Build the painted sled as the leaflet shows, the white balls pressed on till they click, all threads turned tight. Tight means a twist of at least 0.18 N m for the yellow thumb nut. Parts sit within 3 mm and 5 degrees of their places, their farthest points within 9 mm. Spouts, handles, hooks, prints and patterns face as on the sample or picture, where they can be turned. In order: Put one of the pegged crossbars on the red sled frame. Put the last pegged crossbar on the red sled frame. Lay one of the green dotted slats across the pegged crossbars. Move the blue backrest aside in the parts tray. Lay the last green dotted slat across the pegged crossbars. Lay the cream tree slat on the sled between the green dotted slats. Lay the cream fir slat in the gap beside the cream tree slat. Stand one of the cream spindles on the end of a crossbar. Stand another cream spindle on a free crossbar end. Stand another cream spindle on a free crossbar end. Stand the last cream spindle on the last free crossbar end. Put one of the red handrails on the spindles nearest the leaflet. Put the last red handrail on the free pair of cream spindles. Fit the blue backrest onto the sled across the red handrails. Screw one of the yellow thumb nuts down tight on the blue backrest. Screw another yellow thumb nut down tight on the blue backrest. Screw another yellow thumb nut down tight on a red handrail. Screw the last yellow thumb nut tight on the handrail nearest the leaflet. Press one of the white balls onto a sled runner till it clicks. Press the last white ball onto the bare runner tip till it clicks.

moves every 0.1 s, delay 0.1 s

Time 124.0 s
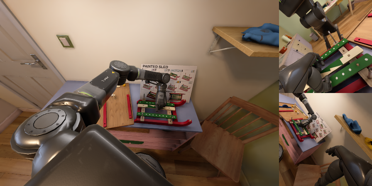C549 R648562273500600500464500593096t515488623i521606624m504606625r487607622l472604602e628561200 L528647344499600500511500599020t517478607i517429608m507456573r490460562l479461558e470570343 E534549

L500493511r500500502l500500501
L500498512m500500501r500500502
L500504510r500500502e507500497
L499510505
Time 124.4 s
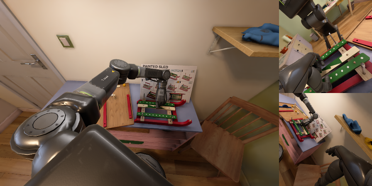C549 R648562273500600500464500593096t515488623i521606624m504606625r487607622l472604602e628561200 L529644348499600500511500599020t517478607i517429608m507456574r490460565l478461559e472569343 E534549

L499512501
L498511499
L498507499
L498504500
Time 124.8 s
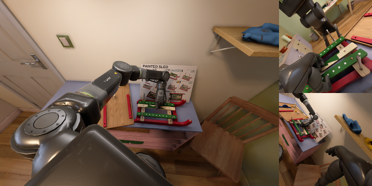C549 R648562273500600500464500593096t515488623i521606624m504606625r487607622l472604602e628561200 L529649349499600500511501599020t517478607i517429607m507456574r490460566l478461560e474571342 E534549

hold
L499502500i500500501
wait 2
L498493500
L498484500
